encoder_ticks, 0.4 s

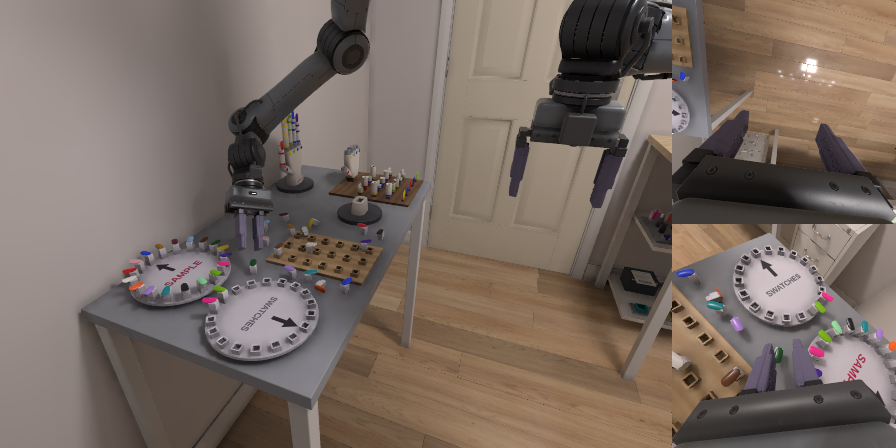R joints -25 13 42 66 -63 -9 128, 227 -434 69, 59 35 -73, 74 -58 33, 26. L joints -3 32 -66 130 45 -103 25, 202 100 264, 0 0 -100, 0 100 0, 94. Torso joints 743. Base. Camera 772 13 477, -81 -36 -47, -40 92 -2
1768,2191,2528,2799,1326,1942,3499,26,2010,2407,1298,3524,2563,876,2331,94,743,0,0,2048

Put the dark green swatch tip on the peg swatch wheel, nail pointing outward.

1711,2225,2411,2924,1435,1865,3230,26,2010,2407,1297,3524,2563,877,2331,94,743,0,0,2048
